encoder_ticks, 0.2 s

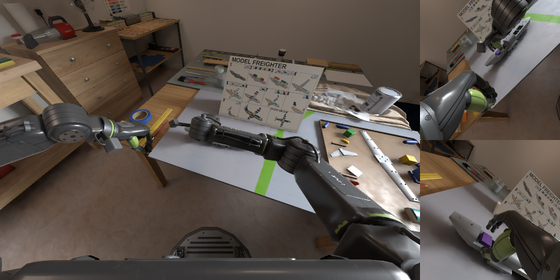R joints 65 10 -77 93 13 -95 84, 555 16 66, 24 -4 -97, 95 -21 24, 43, tips 15 16 124, 24 74 125, 6 75 126, -10 41 62, -21 39 56. L joints 97 77 -96 132 76 -56 28, 395 223 141, 0 -1 -100, -84 54 -1, 0, tips 15 -41 124, 24 -49 125, 6 -50 125, -10 -41 61, -21 -40 55. Torso joints 276. Base. Head 0 49. Camera 99 2 534, 65 0 -76, 0 -100 0
2782,2156,1172,3101,2202,966,3005,43,15,16,124,24,74,125,6,75,126,-10,41,62,-21,39,56,3153,2920,961,3554,2913,1415,2366,0,15,-41,124,24,-49,125,6,-50,125,-10,-41,61,-21,-40,55,276,0,0,2048,2047,2608

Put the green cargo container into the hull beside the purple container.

2792,2156,1182,3110,2209,952,2997,43,15,17,124,24,75,125,6,75,126,-10,41,64,-21,39,58,3153,2920,961,3554,2913,1415,2366,0,15,-44,123,23,-47,124,6,-48,124,-10,-42,61,-21,-40,55,276,0,0,2048,2047,2608
